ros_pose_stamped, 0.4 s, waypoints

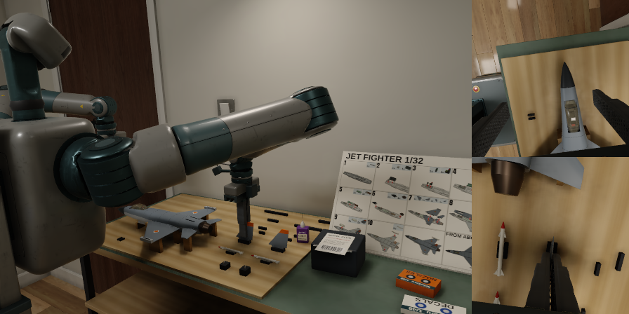R 558 -185 845, 0 0 -100, 100 0 0, 3. L 454 299 991, 0 1 -100, 100 0 0, 128. Base. Camera -350 -816 1315, 80 57 -20, 57 -82 -6
right_pose: {position: {x: 0.5578, y: -0.1846, z: 0.8449}, orientation: {x: -0.709, y: -0.705, z: 0.000, w: 0.002}}
right_gripper: {position: 0.0031}
left_pose: {position: {x: 0.4545, y: 0.2990, z: 0.9906}, orientation: {x: -0.707, y: -0.708, z: -0.002, w: 0.002}}
left_gripper: {position: 0.1280}
base: {forward: 0.0000, left: 0.0000, turn_left: 0.000}

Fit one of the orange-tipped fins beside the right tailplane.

right_pose: {position: {x: 0.5520, y: -0.1663, z: 0.8829}, orientation: {x: -0.709, y: -0.705, z: 0.000, w: -0.002}}
right_gripper: {position: 0.0041}
left_pose: {position: {x: 0.4543, y: 0.2993, z: 0.9906}, orientation: {x: -0.706, y: -0.708, z: -0.003, w: 0.005}}
base: {forward: 0.0000, left: 0.0001, turn_left: 0.000}
